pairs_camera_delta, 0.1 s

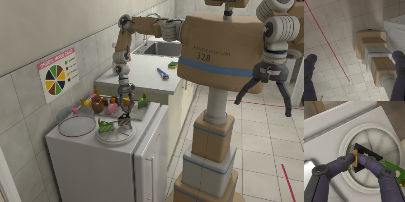R -135 56 1387, 14 99 -3, -76 10 -64, 0, tips 0 -6 146, 0 8 146. L 341 17 761, 1 88 48, -85 -24 46, 126, tips 0 75 146, 0 -74 147. Base. Camera 824, -1 -88 -48

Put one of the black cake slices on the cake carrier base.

R: position x=+0 y=+3 z=+2 rotation rx=+0.1 ry=+0.1 rz=+0.3 thumb thumb_x=+0 thumb_y=+8 thumb_z=-4 index index_x=+0 index_y=-12 index_z=-5 | L: position x=+0 y=+0 z=+0 rotation rx=+0.0 ry=+0.0 rz=+0.1 | base forward=+0 left=+0 turn_left=+0.0
